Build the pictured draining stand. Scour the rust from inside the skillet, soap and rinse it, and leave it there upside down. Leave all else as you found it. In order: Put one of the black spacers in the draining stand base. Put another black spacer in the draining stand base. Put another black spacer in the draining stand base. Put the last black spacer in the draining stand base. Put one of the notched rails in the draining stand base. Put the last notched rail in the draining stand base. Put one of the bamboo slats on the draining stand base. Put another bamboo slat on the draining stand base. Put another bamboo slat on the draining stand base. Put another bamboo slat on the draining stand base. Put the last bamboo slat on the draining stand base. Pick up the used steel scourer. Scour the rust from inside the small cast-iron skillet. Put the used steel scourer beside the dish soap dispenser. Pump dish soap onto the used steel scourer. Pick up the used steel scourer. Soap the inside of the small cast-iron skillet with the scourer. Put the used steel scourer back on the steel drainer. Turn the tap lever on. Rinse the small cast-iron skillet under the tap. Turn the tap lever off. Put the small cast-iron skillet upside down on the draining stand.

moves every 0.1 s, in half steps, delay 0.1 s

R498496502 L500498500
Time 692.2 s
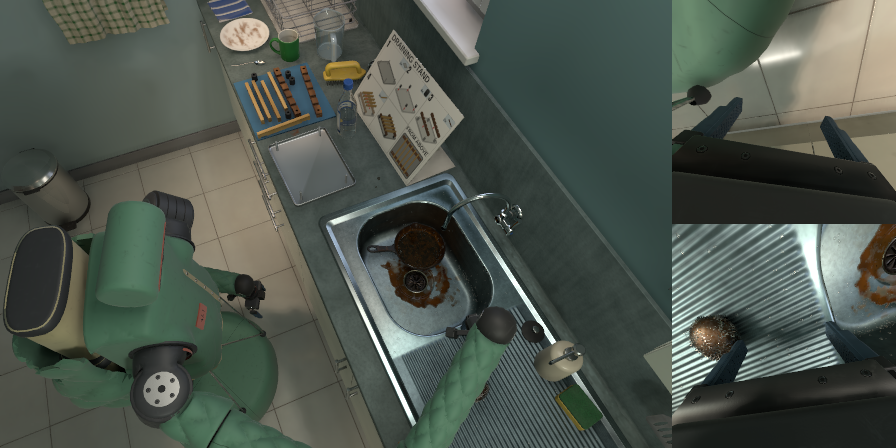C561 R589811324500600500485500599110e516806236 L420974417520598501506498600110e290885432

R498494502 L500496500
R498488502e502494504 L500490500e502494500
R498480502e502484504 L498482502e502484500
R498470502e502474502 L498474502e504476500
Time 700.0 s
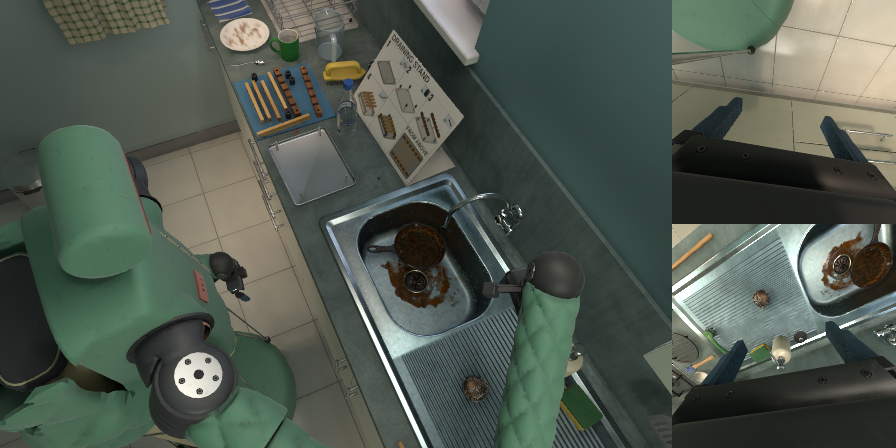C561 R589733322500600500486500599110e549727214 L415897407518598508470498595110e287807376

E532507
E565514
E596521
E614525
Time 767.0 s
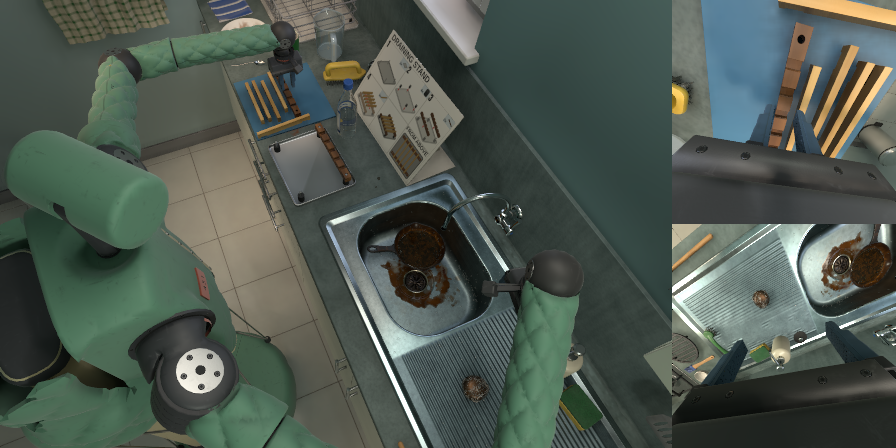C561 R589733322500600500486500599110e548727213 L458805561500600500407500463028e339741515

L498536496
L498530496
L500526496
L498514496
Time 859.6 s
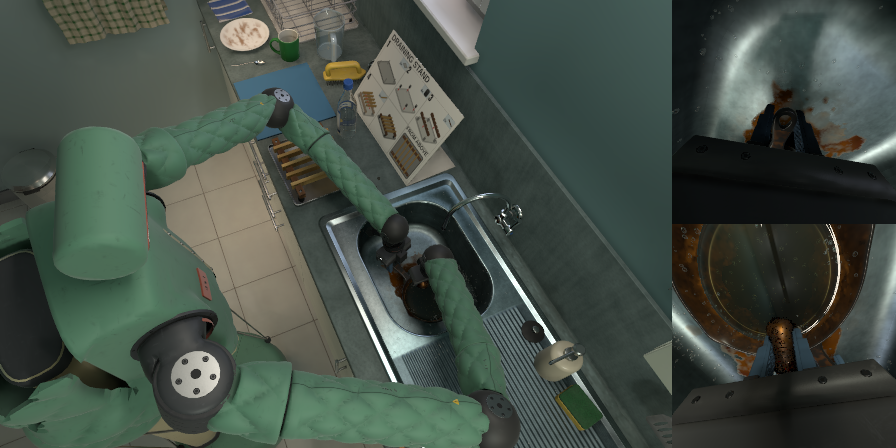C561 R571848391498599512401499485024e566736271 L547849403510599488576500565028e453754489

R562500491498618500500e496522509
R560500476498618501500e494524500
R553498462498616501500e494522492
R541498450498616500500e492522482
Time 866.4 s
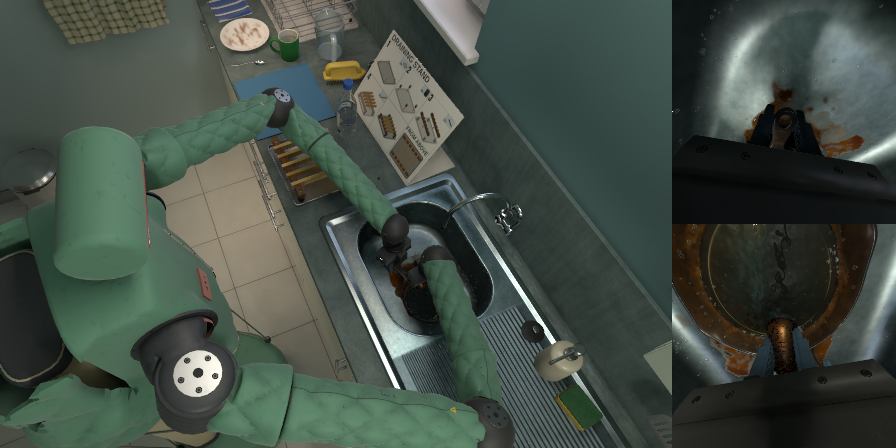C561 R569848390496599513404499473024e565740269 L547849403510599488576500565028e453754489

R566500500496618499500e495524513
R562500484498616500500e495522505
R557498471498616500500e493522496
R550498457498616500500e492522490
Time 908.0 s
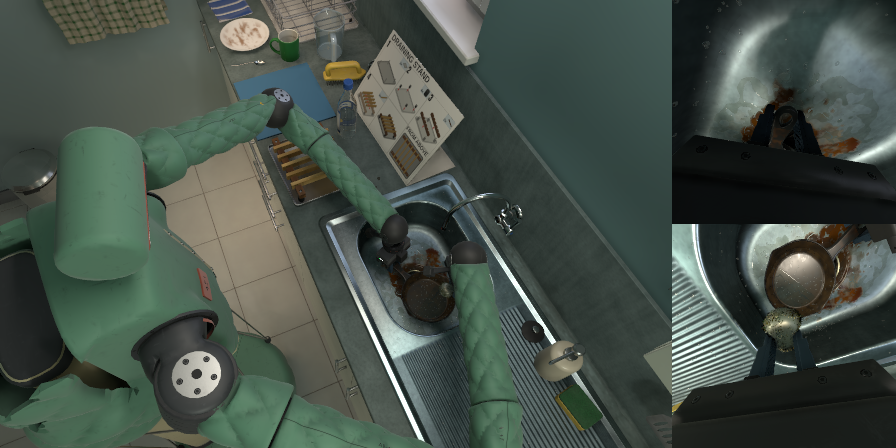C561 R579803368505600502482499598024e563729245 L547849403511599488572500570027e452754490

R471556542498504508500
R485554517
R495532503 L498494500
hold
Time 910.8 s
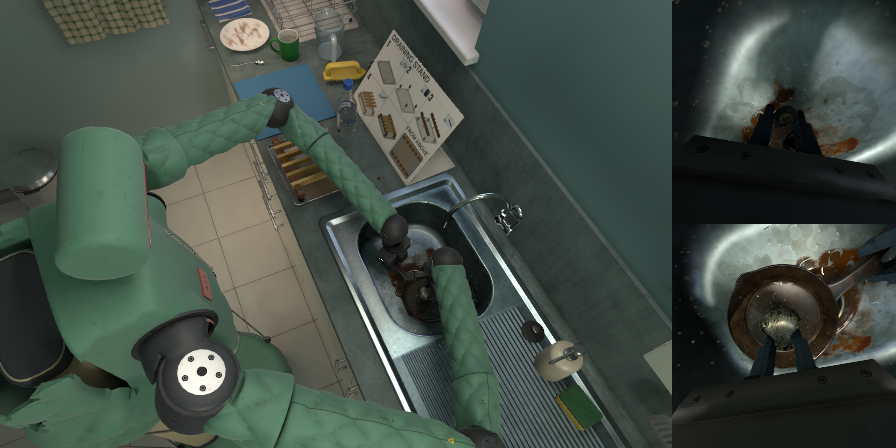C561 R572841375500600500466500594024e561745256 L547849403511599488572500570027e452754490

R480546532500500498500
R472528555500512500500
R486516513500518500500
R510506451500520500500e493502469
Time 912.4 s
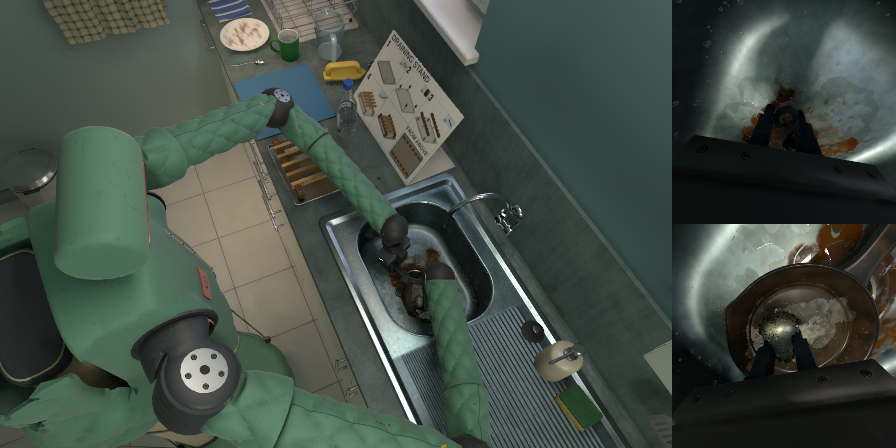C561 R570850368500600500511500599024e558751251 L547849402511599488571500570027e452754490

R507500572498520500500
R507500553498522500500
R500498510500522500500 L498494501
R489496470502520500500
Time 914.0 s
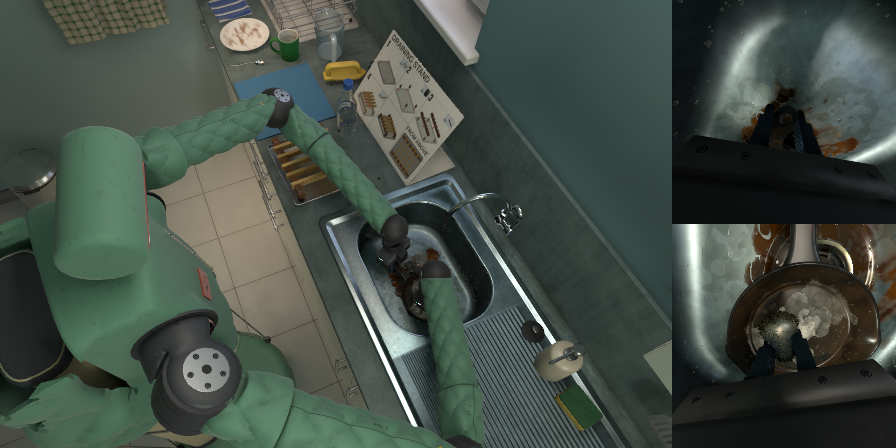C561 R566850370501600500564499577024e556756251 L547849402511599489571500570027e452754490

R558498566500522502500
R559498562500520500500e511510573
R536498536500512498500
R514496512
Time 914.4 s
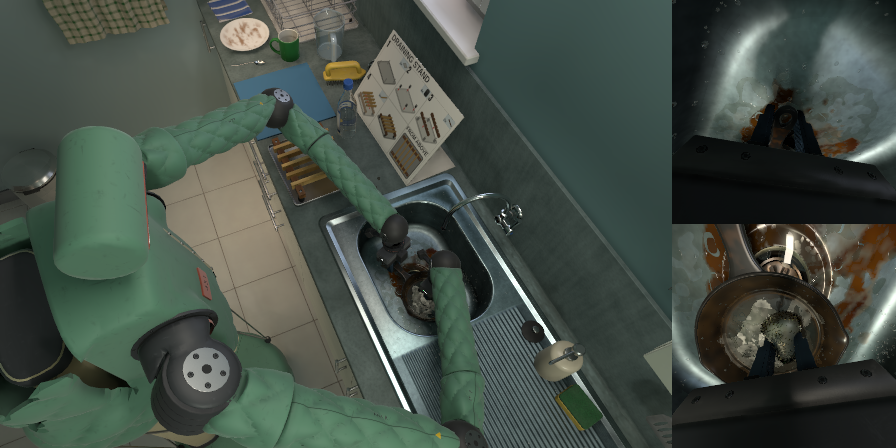C561 R578850382499600499574501567024e558758263 L548849403511599488572500570028e452754490

hold
hold
hold
hold
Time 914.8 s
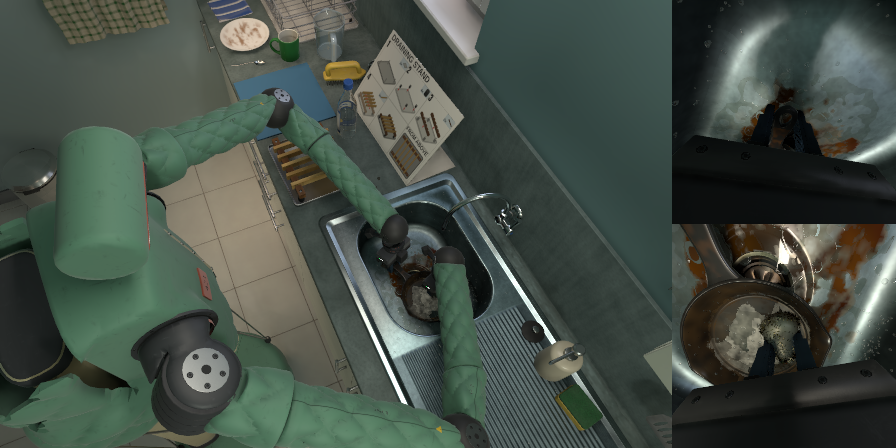C561 R578850382500600500574500567024e558758263 L547849403511599488571500570027e452754489

hold
R469498474500508500500
R442498451500516500500
R426498440500520500500
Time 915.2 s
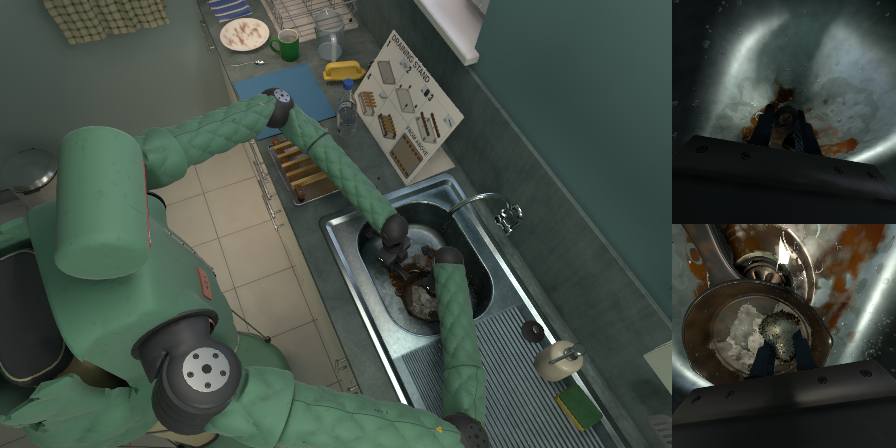C561 R575850379500600500577500564024e557758257 L547849403511599488571500570027e452754490

R433496453500520500500e487506462
R484500488500520500500e498506501
R540498529500520500500e508508543
R571500545498520501500e510510560
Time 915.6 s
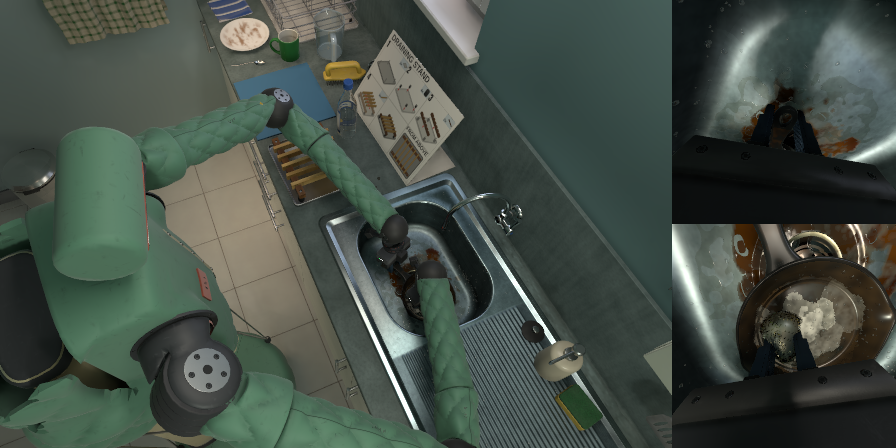C561 R568850374500600500585500552024e556759255 L547849402511599489571500570027e452754490

R567498537500520500500e507508555
R511498505500520498500
R450496475500520498500
R416498465500520498500
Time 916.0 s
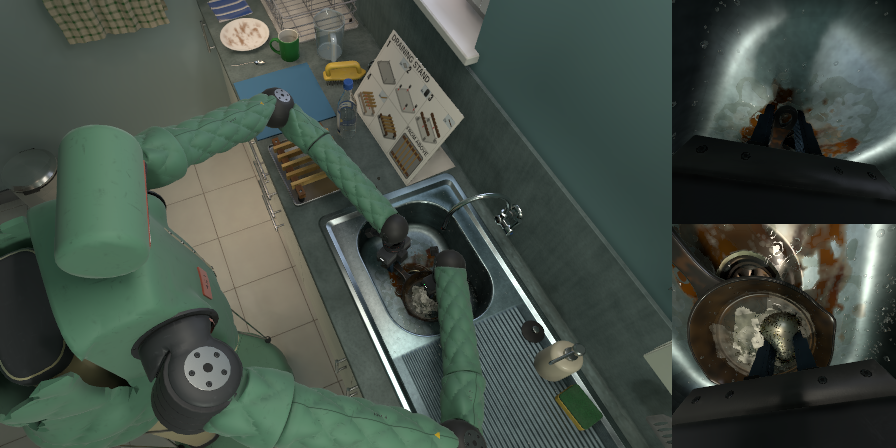C561 R576850378500600499592500539024e555760257 L548849403511599488572500570027e452754489

R422496473500520500500e489514479
R481500493500520500500e497508503
R539500508500518500500e504504524
R541498477496512501500
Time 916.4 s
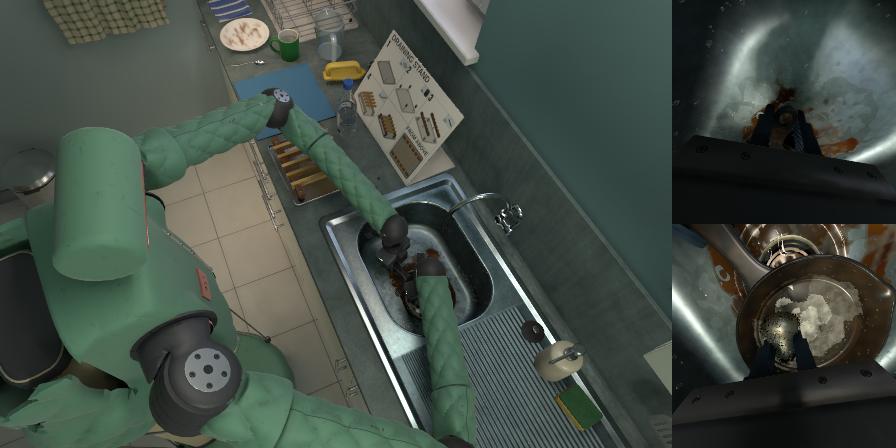C561 R567850375500600500597500525024e555761255 L547849402511599488571500570027e452754489

R512498435492504498500
R492498426
R493498445498494500500
R522498477500460500500e508484500
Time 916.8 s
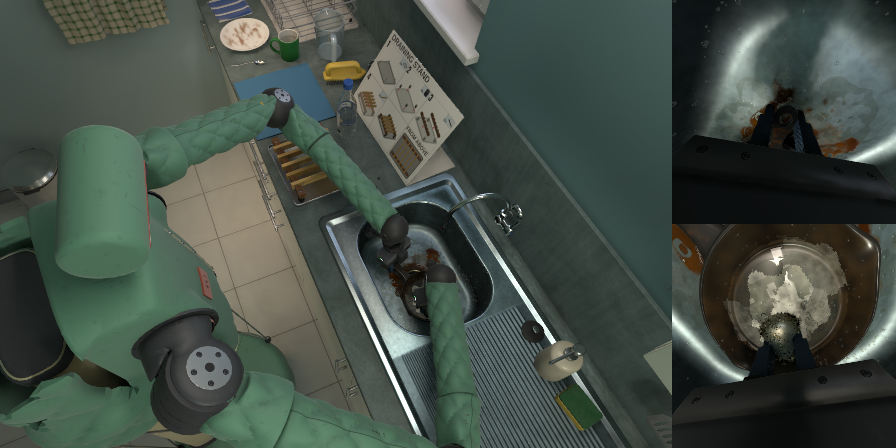C561 R571850364501600497597500522024e553759245 L547849403511599489571500570027e452754489

R553500501498422500500e518476525
R561498521498400500500e522478543
R550498531500394500500e521482548
R536498538500392498500e520484552
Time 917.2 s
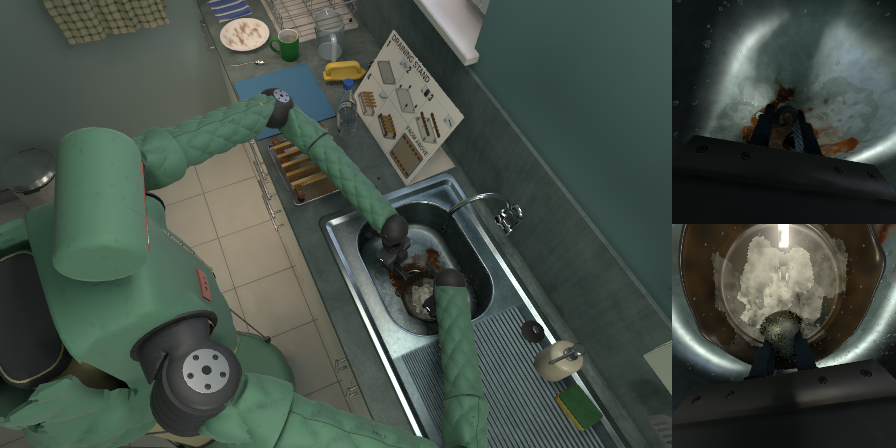C561 R581850366502600497570501572024e557753251 L548849403511599488572500570027e452754490

R526496546500388498500e519486558
R516496553500384498500e518488562
R503498556500386498500e516492562
R490498555501386496500e514490559
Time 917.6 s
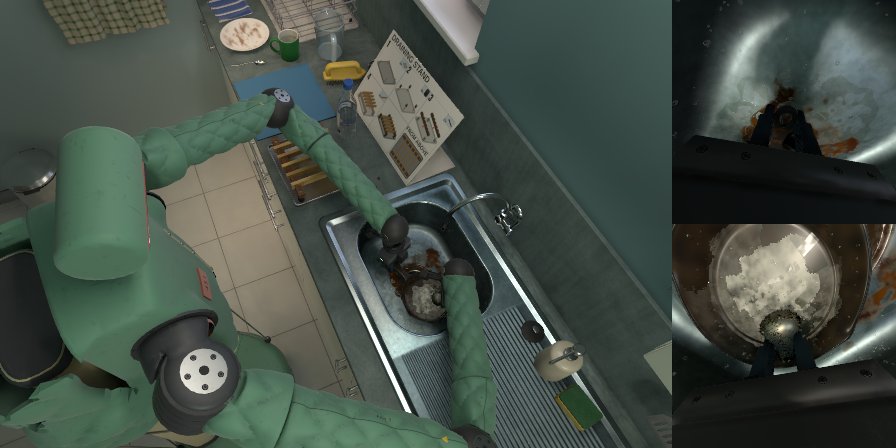C561 R586850375504600500496500600024e561749260 L547849403511599488571500570027e452754489

R478498556503384497500e511492554
R467496550503384495500e508494543
R456496543505384495500e506494534
R448498528507386498500e505492522
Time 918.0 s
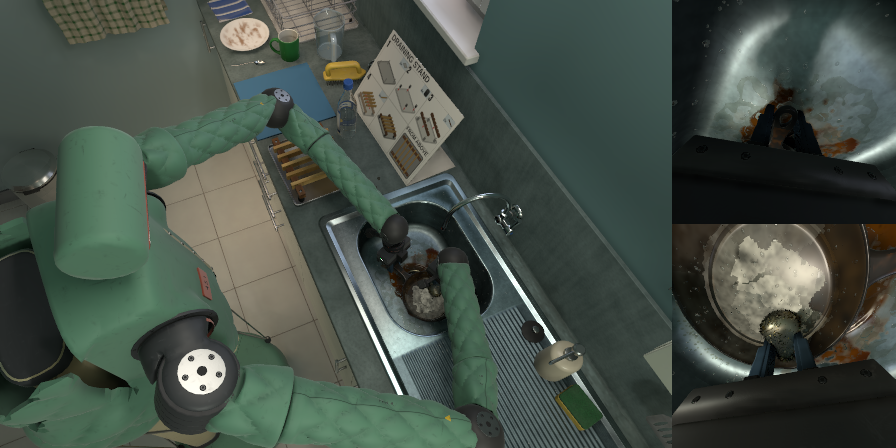C561 R581850386505600505423500563024e563746268 L547849403511599488571500570027e452754489

R442498519507386498500e505490514
R441498506509386498500e503494505
R442498494506390501500e502494500
R444498484505392503500e502492500
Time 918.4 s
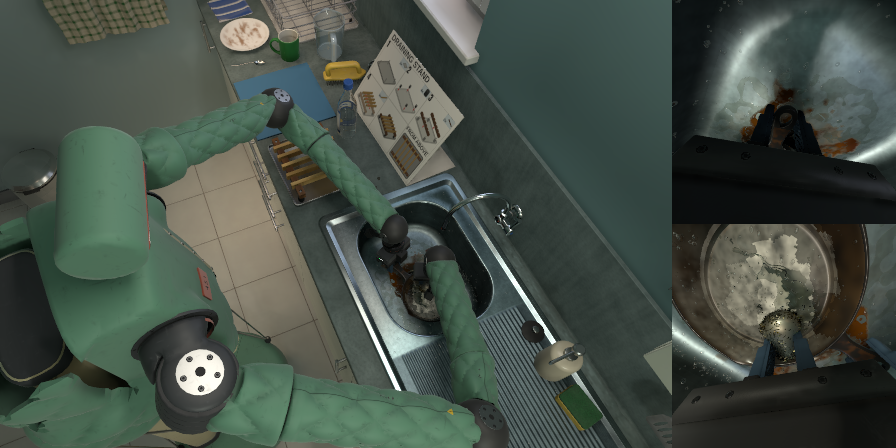C561 R570850389499599512401500487024e564743267 L547849403511599488571500570027e452754489

R449498475503388503500e503490503
R455496466502390500500e503488503
R459498459499388498500e505486505
R470498453497388495500e505482503
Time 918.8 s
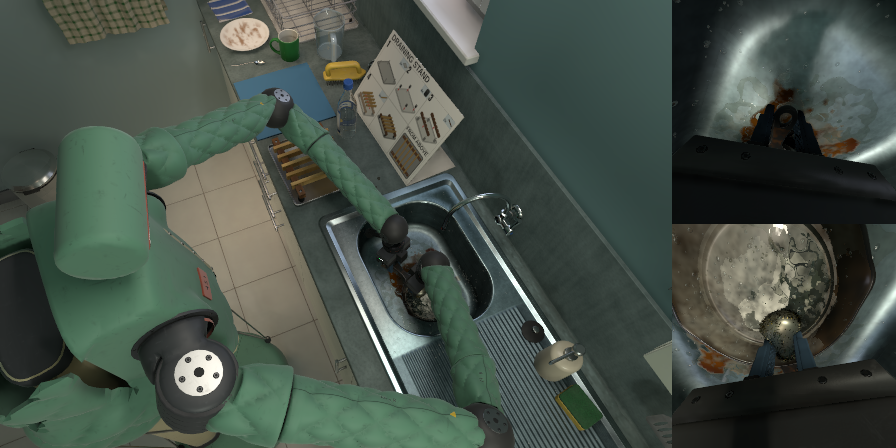C561 R561850383489599509441501419024e565738265 L547849403511599489571500570027e452754490

R478500447497386495500e505482503
R492500442498384493500e505478497
R504500441500386494500e504476493
R508500451500406494500
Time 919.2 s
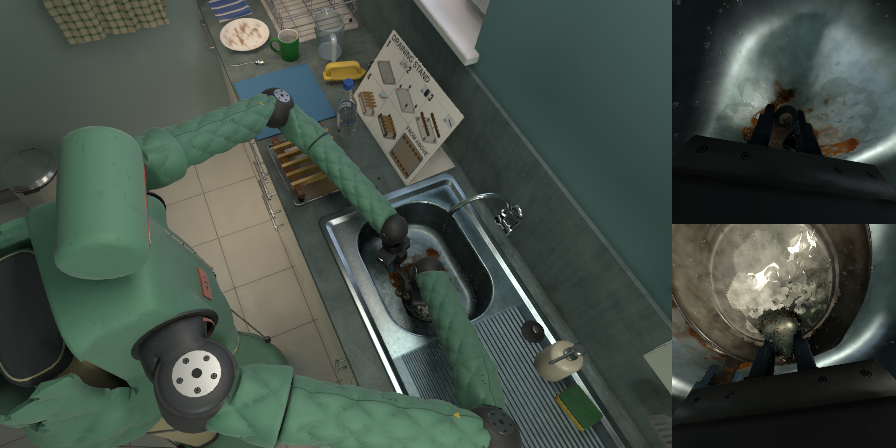C561 R558850372491600499521501402024e566732262 L547849403511599488572500570027e452754490

R504498474499450498500
R498500491498486500500
hold
hold
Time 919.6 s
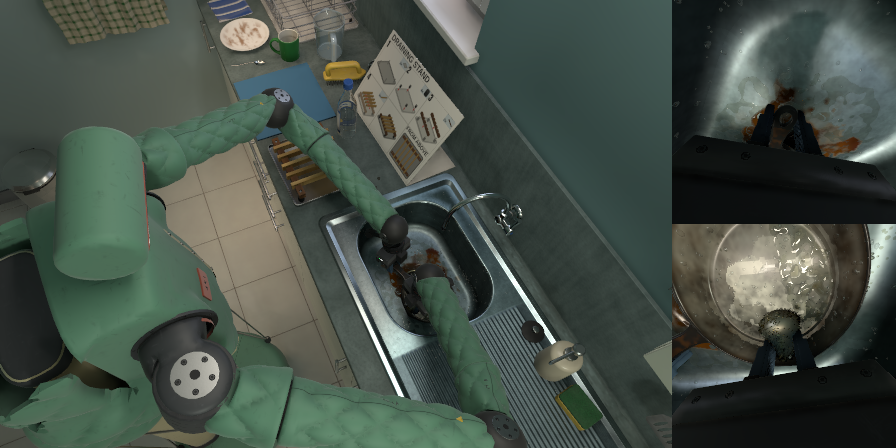C561 R560850368494600496551500414024e566730261 L547849402511599488572500569028e452754489

hold
hold
hold
R515498481500456498500
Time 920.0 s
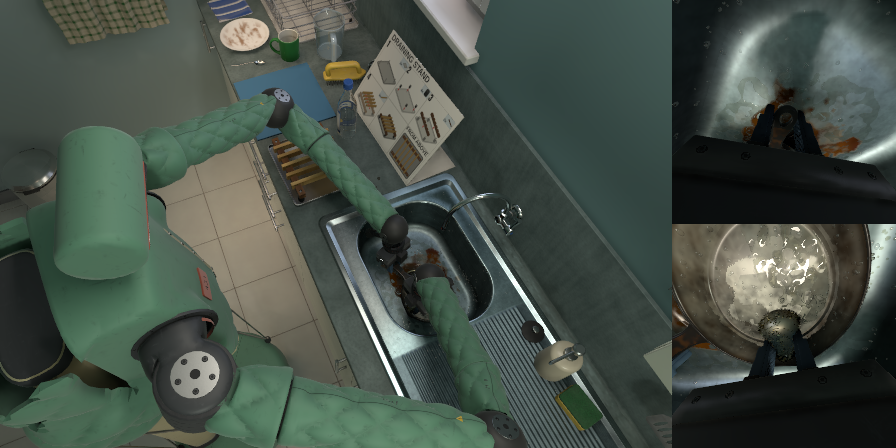C561 R560850368494600496551500414024e566730261 L547849402511599488572500569028e452754489

R533498465503412497500e502482492
R547498468503398497500e504476499
R550500480502398499500e505482512
R545498493500426498500
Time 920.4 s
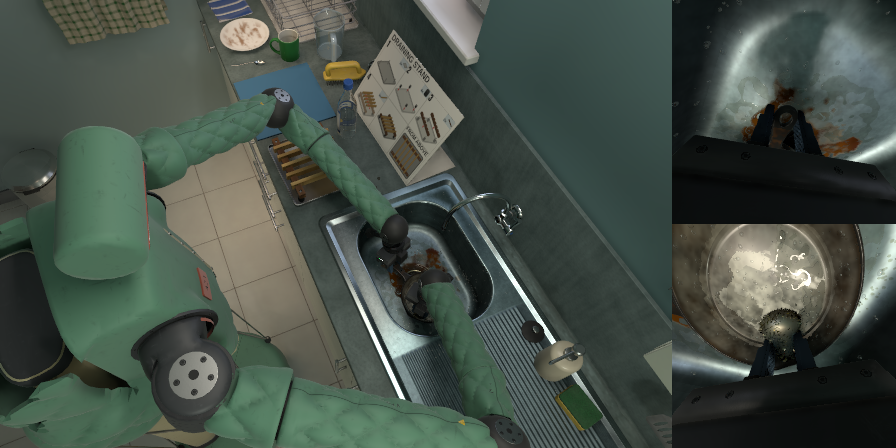C561 R567850362498600496591500458024e566725259 L547849402511599488572500569028e452754489

R533498502500468500500
R493492502496520501500
R448484495491568502500
R424484500491594504500e498520508
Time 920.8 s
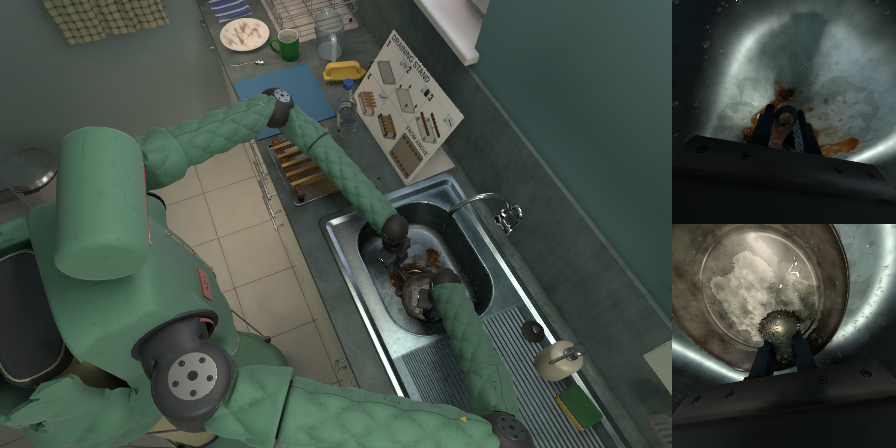C561 R570849362497600494594501466024e566725259 L547849403511599488572500569028e452754490

R429490521495604503500e499526520
R442496541497608503500e499534529
R459498556497612503500e498542533
R476498564499616506500e498542534
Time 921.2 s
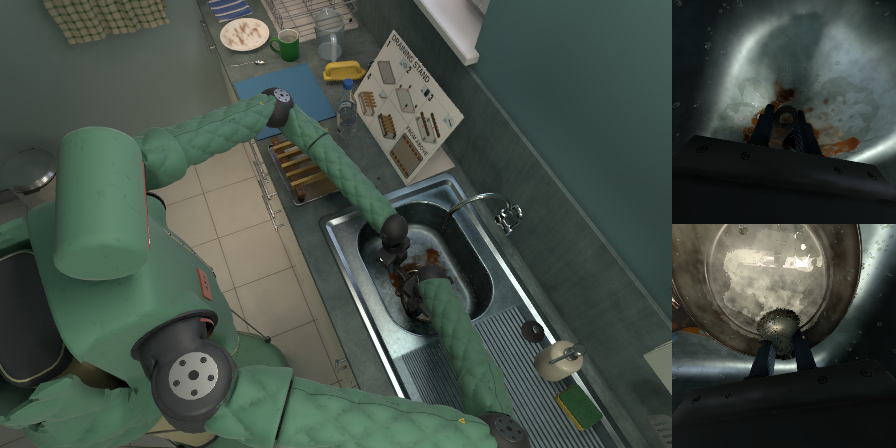C561 R558848367491599495544500410024e566730261 L547849403511599488572500569028e452754490

R494500565501614504500e496540532
R507498564501612504500e496538532
R514498561501610504500e495538528
R521498557501610502500e496534526
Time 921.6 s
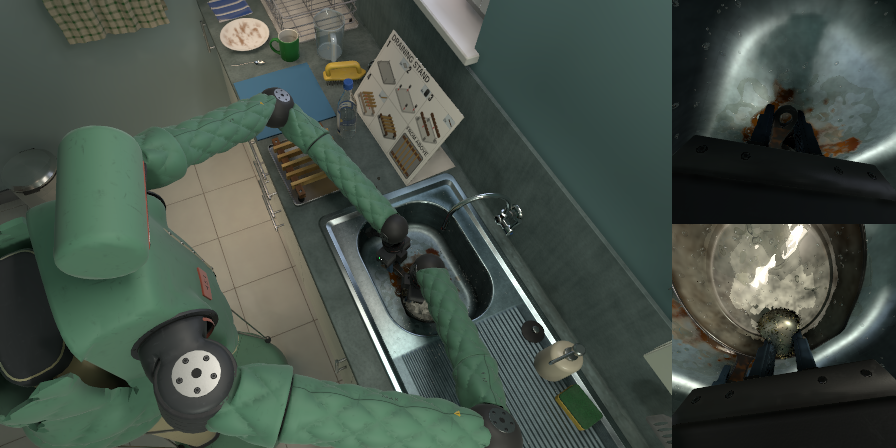C561 R558848380487599504464500407024e565736266 L547849403511599488572500569028e452754490

R533496549502612500500e496530526
R546496540500612498500e495526519
R554498530500616498500e495528521
R561498521499616498500e495526519
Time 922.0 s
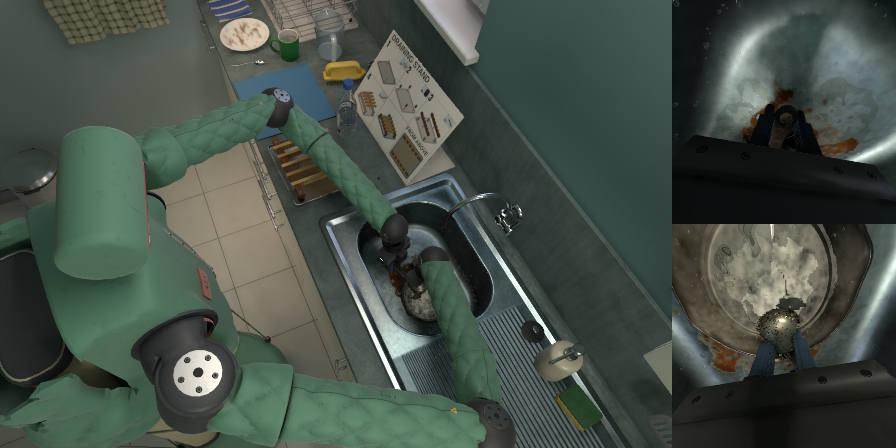C561 R566848389495599512407499462024e565740268 L547849403511599488572500570028e452754490

R564498510498616500500e495526519
R565498497498616500500e494526515
R561498480498614500500e493526504
R556496466498614501500e493520494
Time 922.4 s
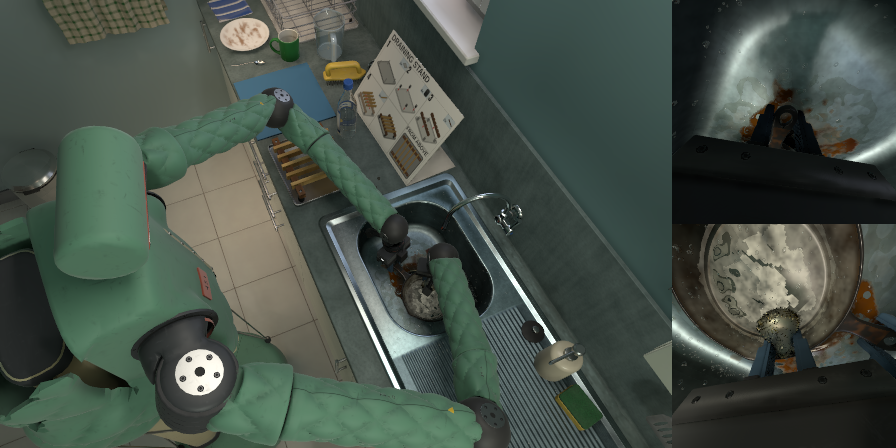C561 R579848390504599510410500544024e564744268 L548849403511599488571500571028e452754489

R545498451498614501500e491522485
R533498442498614500500e489522477
R518498436498616500500e488522472
R504498435500616500500e487522468
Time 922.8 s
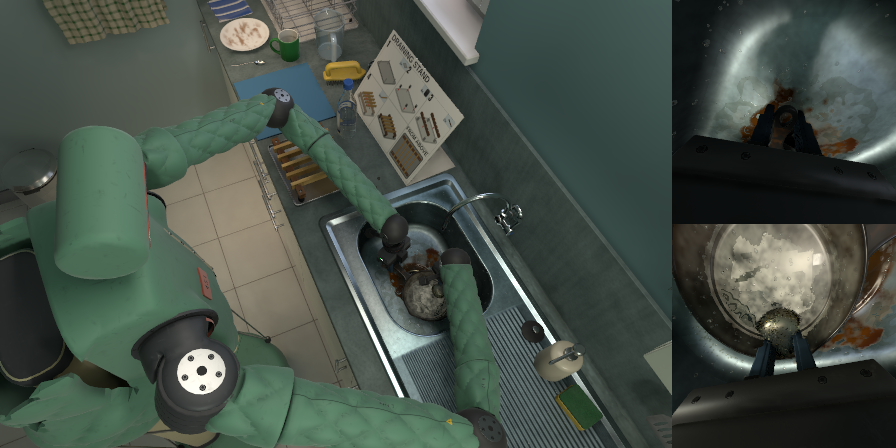C561 R587848379509600503472500596024e562747260 L548849403511599489571500571028e452754489

R491496436500616500500e484524463
R478498441500612500500e483526467
R462498445498612500500e481528468
R452498451498608500500e481530470
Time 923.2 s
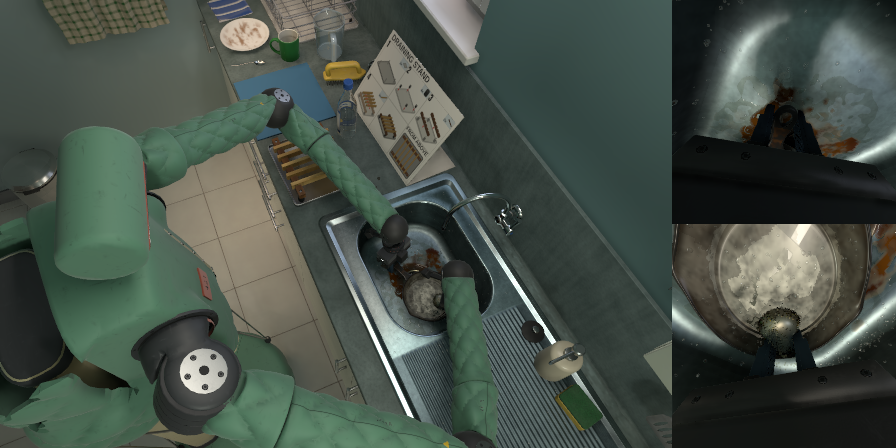C561 R585848366507600496553500585024e558751250 L548849403511599488571500571028e452754489

R443500463498608500500e481532477
R439500472498602500500e483530484
R445500488498564500500
R465500500500518500500
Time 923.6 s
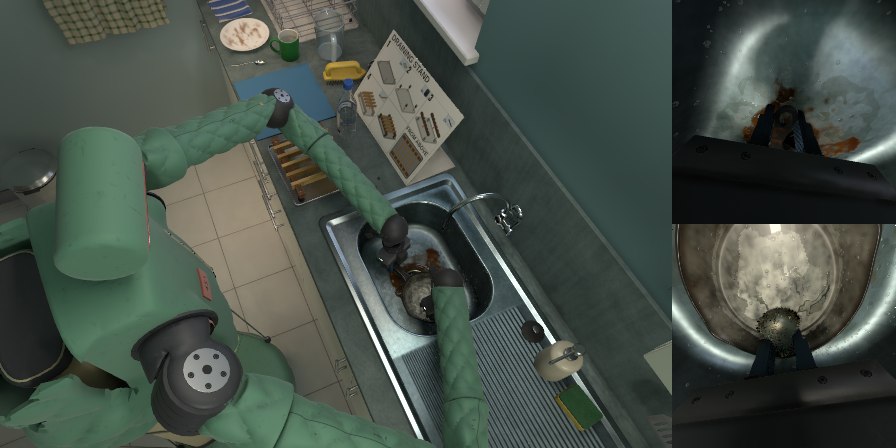C561 R574848359503600491596500526024e554755244 L547849402511599488572500569028e452754489

R510500509500464500500
R556498514500422500500
R572498526500398500500e522476543
R559498537498394500500e524476553
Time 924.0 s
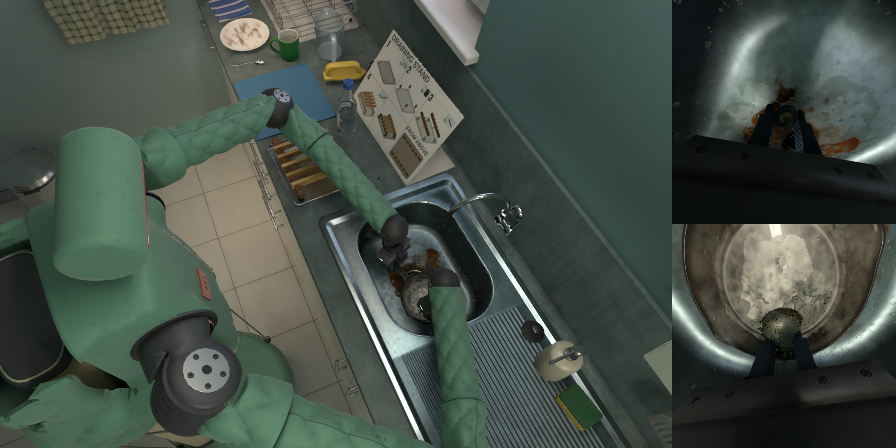C561 R579848362505600493583500556024e557752248 L547849402511599488572500569028e452754489

R539496532498418500500e518486546
R517496516500460498500e508498527
R503496503500488498500
hold
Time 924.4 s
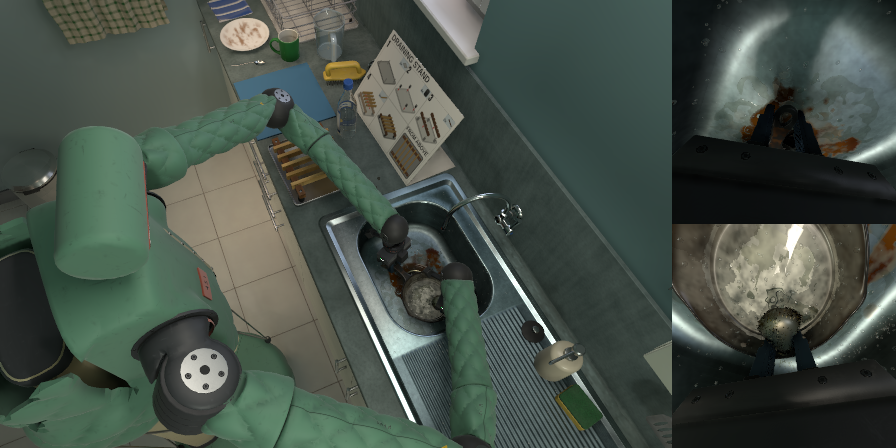C561 R585848367507600496550500587024e559750252 L548849402511599488571500570028e452754489

hold
hold
hold
R508498525500452498500
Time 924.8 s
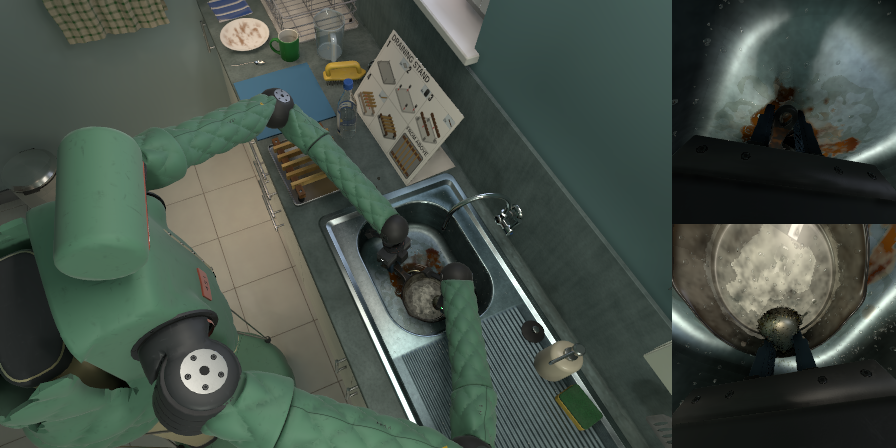C561 R585848367507600496549500587024e559750252 L548849402511599488571500570028e452754489

R516498551500406498500e515492555
R512498567499386498500e518488566
R501496568500386498500e517490566
R486496566500382498500e512492559
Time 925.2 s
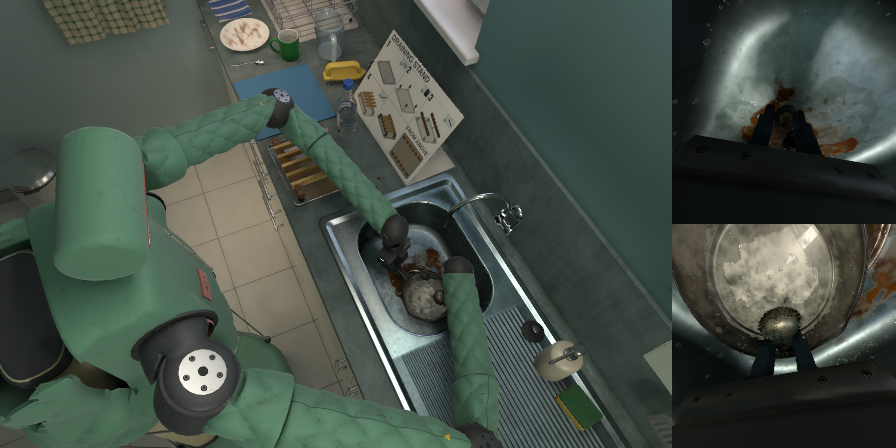C561 R588848377509600501488500599024e562747261 L548849403511599488571500571028e452754490

R472496561501384496500e511492556
R456496553503382497500e509492546
R444496544504384499500e507494537
R437496528504384499500e504494524
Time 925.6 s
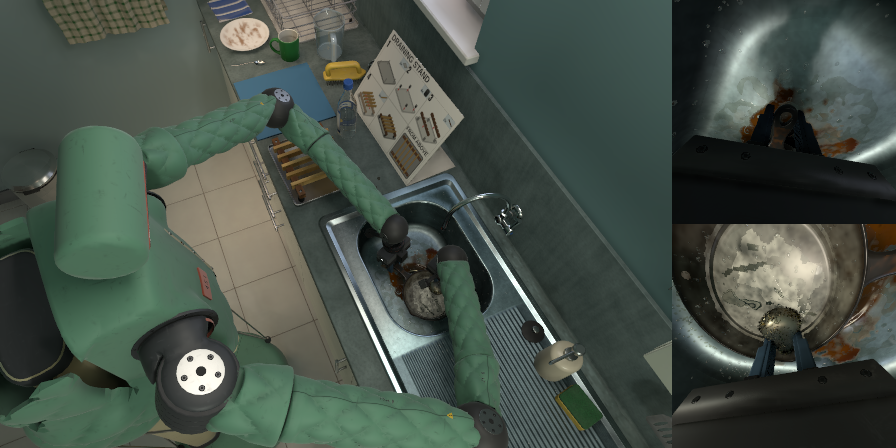C561 R581848388506599509418500557024e564743268 L547849403511599488571500570028e452754490

R433496514504384499500e504492517
R432496500504384499500e504490509
R435498488504384499500e503492505
R440498477502388500500e503492505
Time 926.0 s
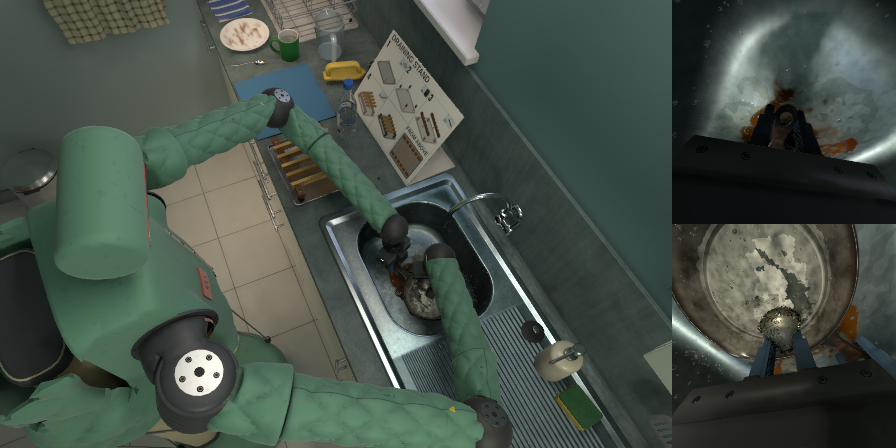C561 R568848390497599513403500476024e565740268 L547849403511599489571500570028e452754490

R444498468500388502500e503488503
R455498458500386500500e504486501
R464500448500388500500e503486497
R473498442498388500500e503482495
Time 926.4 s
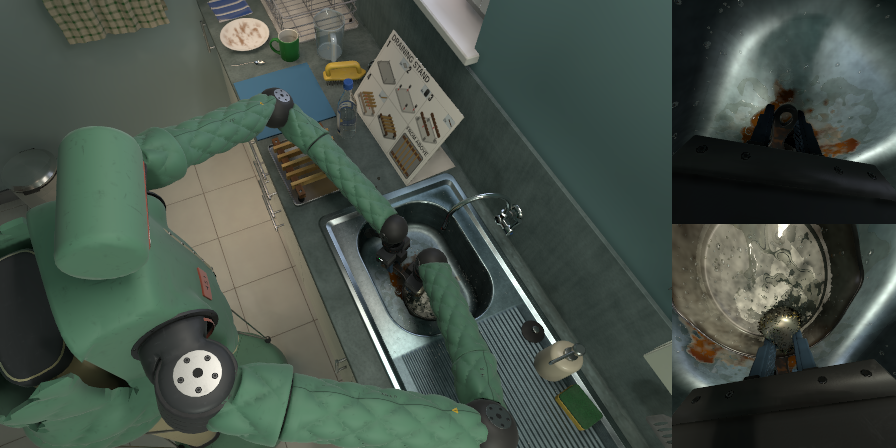C561 R559848383489599507452501412024e566735265 L547849403511599488571500570028e452754490

R478498439499388498500e503480495
R492500434499386498500
R508500434499386498500
R527500441499388498500e502478490
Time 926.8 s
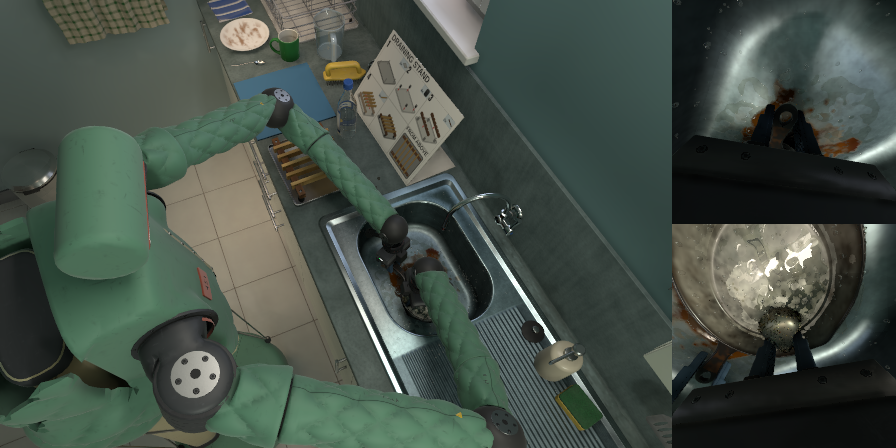C561 R557848370489599497531501405024e566729261 L547849402511599488572500569027e452754490

R542500447500388498500e503474495
R553500460500390498500e505476505
R558500473500396498500e505480512
R553498486498424500500e504490516
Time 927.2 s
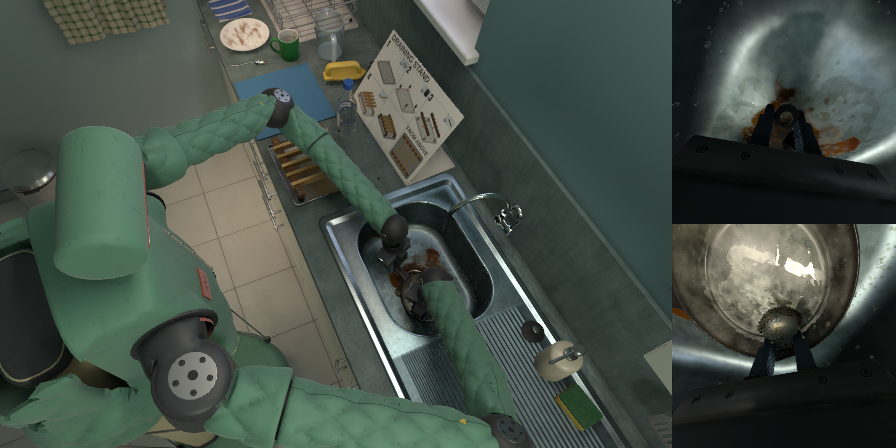C561 R566848361496600492590500457024e567723259 L547849402511599488572500569028e452754489

R542498498498464500500
R506504508500516498500
R462512513503562497500
R433516520505590497500e496540509
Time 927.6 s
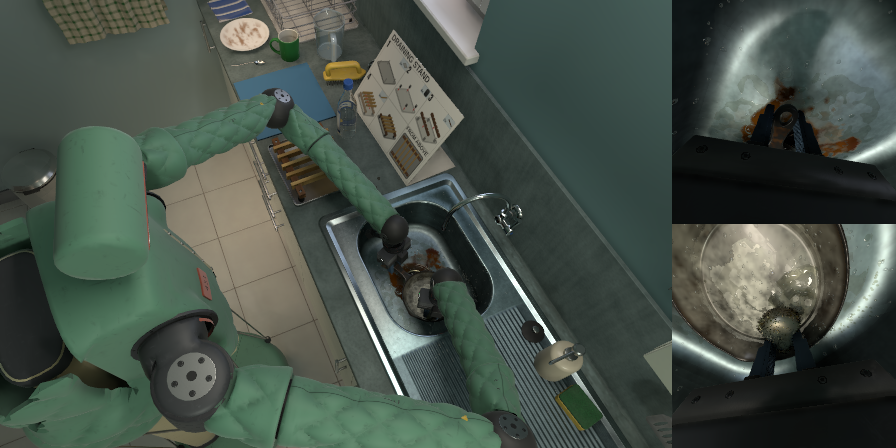C561 R571848361497600493595500469024e567724259 L548849402511599488571500570028e452754489

R435508531502602499500e498536518
R447502540498608501500e498540526
R459500548497614505500e497544530
R474502553496616507500e496544532
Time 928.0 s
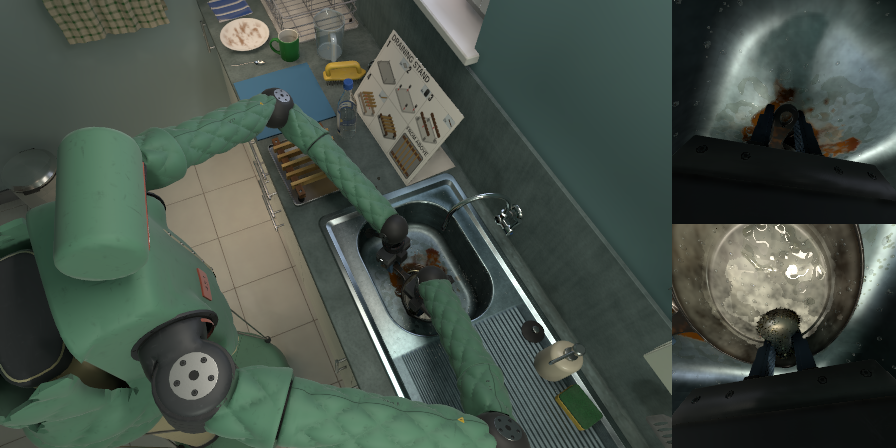C561 R560850368494600497549500413024e566731262 L547849403511599488572500570028e452754490

R488500557498616508500e496542532
R498500557500618508500e495540528
R511498554502618507500e493538519
R522498551503618505500e493536519
